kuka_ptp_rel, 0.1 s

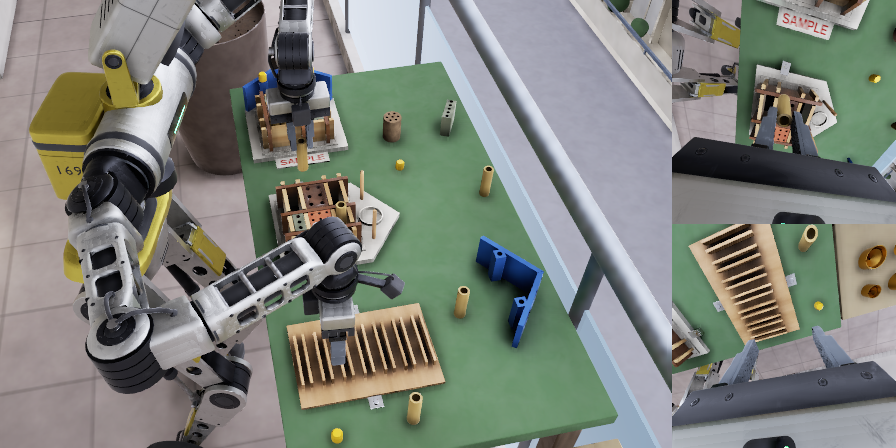R joints 110 67 -100 105 -80 96 26, 413 -330 171, 0 0 -100, 20 -98 0, 76. L joints 122 35 -104 127 -67 79 13, 308 98 179, 1 1 -100, 96 28 1, 21. Torso joints 391. Base. Camera 487 -951 1112, -7 67 -74, 100 9 -2

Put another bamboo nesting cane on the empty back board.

L: PTP_REL {A1 -0.72, A2 -1.95, A3 -0.16, A4 0.51, A5 -0.99, A6 -1.27, A7 2.30}
L: GRIP(0.1)
